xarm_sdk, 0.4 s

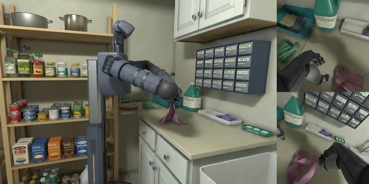R 438 27 1081, 1 24 -97, 97 24 6, 0, tips 15 40 125, 21 51 126, 4 47 126, -13 47 122, -27 49 109. L 419 238 1054, 16 -51 -84, -30 -84 45, 39, tips 15 -20 124, 21 -74 125, 4 -73 126, -12 -74 122, -28 -76 109. Base. Camera 288 -1078 1286, -9 99 -13, 100 10 1
right.set_servo_cartesian([438.4, 27.2, 1081.0, 176.2, -13.1, 104.6])
right.set_gripper_position(0)
right.move_thumb(15.0, 40.4, 124.7)
right.move_index(21.3, 51.2, 125.9)
right.move_middle(3.9, 47.5, 125.5)
right.move_ring(-12.8, 47.3, 121.9)
right.move_little(-27.4, 49.3, 109.3)
left.set_servo_cartesian([418.9, 238.2, 1054.4, 151.8, -16.7, -10.8])
left.set_gripper_position(343)
left.move_thumb(15.2, -19.9, 124.5)
left.move_index(20.8, -73.9, 125.1)
left.move_middle(3.6, -73.5, 125.7)
left.move_ring(-12.3, -74.3, 121.7)
left.move_little(-27.7, -75.9, 109.4)
base.move(0.0, 0.0, 0.0)

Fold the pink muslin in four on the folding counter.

right.set_servo_cartesian([463.6, 30.2, 1115.3, 178.9, -11.9, 104.0])
right.move_thumb(16.2, 56.4, 118.8)
right.move_index(19.8, 39.1, 121.9)
right.move_middle(4.4, 43.0, 123.2)
right.move_little(-27.6, 49.5, 109.3)
left.set_servo_cartesian([436.3, 246.7, 1062.1, 158.0, -25.2, -23.9])
left.set_gripper_position(342)
left.move_thumb(15.2, -19.3, 124.7)
left.move_index(20.6, -73.2, 125.9)
left.move_middle(3.6, -73.6, 125.6)
left.move_ring(-12.9, -74.3, 121.4)
left.move_little(-27.8, -76.0, 109.4)
